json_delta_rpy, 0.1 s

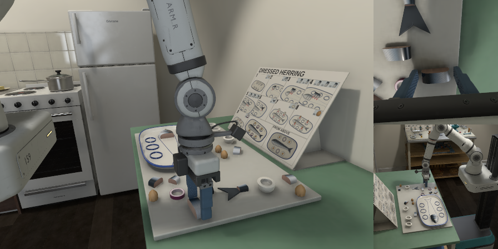R 483 -119 32, 1 0 -100, 3 -100 0, 65. Camera 350 -506 327, 27 92 -29, 95 -29 -4

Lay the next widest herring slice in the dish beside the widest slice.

{"arm": {"position": {"x": -0.6, "y": 0.5, "z": -0.9}, "grip": 0.44}}
